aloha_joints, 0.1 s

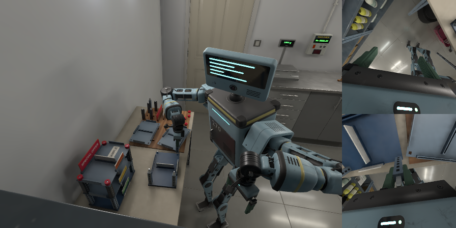R joints 93 45 -93 132 -102 88 116, 319 -161 135, 0 0 -100, -47 -88 0, 21. L joints 24 109 3 131 114 -88 40, 287 392 317, 0 0 -100, 0 -100 0, 110. Torso joints 495. Base. Camera 694 672 1032, -30 -76 -58, -93 37 0
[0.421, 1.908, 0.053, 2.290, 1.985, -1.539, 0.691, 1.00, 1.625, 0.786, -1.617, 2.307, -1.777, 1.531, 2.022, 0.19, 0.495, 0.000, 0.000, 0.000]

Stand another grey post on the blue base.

[0.422, 1.907, 0.052, 2.290, 1.984, -1.540, 0.690, 1.00, 1.614, 0.780, -1.623, 2.302, -1.792, 1.525, 2.024, 0.00, 0.495, 0.000, 0.000, 0.000]
